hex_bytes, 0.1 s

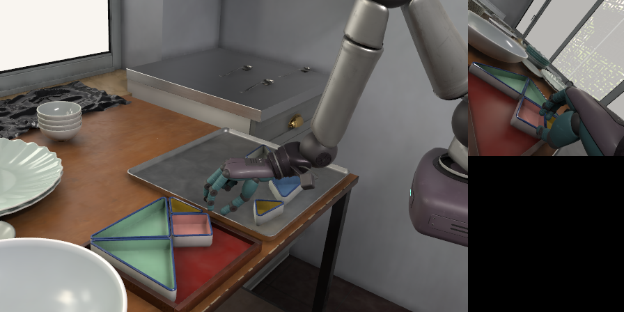R 13 534 887, -45 89 -4, -89 -46 -8, 17, tips 15 31 124, 24 63 125, 6 63 125, -10 41 65, -21 40 59. Base. Camera 1435, 4 42 90, 100 -8 0

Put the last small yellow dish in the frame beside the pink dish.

7A77927C684D7A68C6D08800800800800800800800800800800800800800800800800800800
